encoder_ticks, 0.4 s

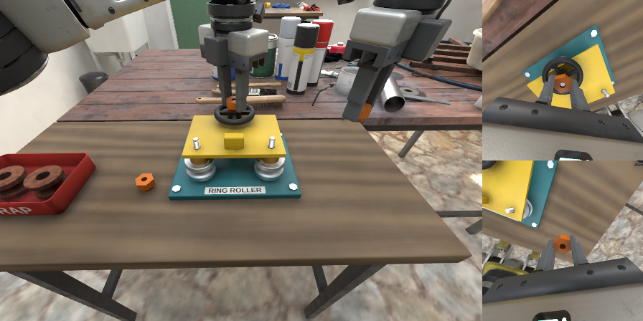R joints 115 44 -86 103 -67 106 -154, 394 -178 954, 0 0 -100, 61 -79 0, 29. L joints 106 10 -84 70 -78 104 -160, 481 14 921, 0 0 -100, -68 -73 0, 29. Torso joints 221. Base. Head 0 43. Camera 123 0 1099, 73 0 -68, 0 -100 0
3362,2550,1071,3224,1291,3258,294,29,3254,2157,1094,2841,1163,3226,222,29,221,0,0,2048,2047,2538

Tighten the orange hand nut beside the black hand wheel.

3362,2550,1071,3224,1291,3258,294,0,3254,2156,1093,2838,1163,3226,224,39,221,0,0,2048,2047,2538
